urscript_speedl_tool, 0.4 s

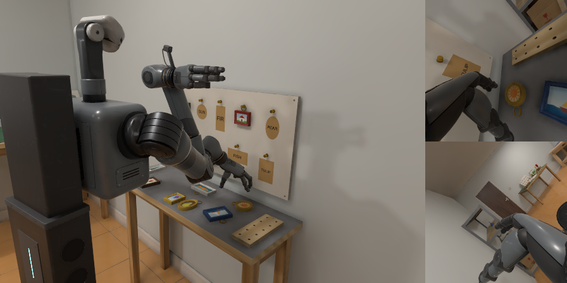R 16 25 858, 100 0 8, 8 0 -100, 96, tips 17 -10 123, 29 104 124, 6 104 124, -13 40 66. L 110 506 1130, 8 95 30, -99 3 16, 96, tips 17 13 122, 29 -102 125, 6 -107 125, -13 -40 66. Base. Camera 596, 1 26 96, 100 -2 0

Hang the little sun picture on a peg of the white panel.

speedl(in_tool([0.000, 0.000, 0.000, 0.00, 0.00, 0.00]), a=5) # right
rq_move(0) # right
set_thumb([0.000, 0.000, 0.000]) # right
set_index([0.000, 0.000, 0.000]) # right
set_middle([0.000, 0.000, 0.000]) # right
set_ring([0.000, 0.000, 0.000]) # right
speedl(in_tool([0.040, -0.041, 0.044, -0.11, 0.40, -0.55]), a=5) # left
rq_move(0) # left
set_thumb([0.000, 0.000, 0.000]) # left
set_index([0.000, 0.000, 0.000]) # left
set_middle([0.000, 0.000, 0.000]) # left
set_ring([0.000, 0.000, 0.000]) # left
set_base([0.000, 0.000, 0.000])
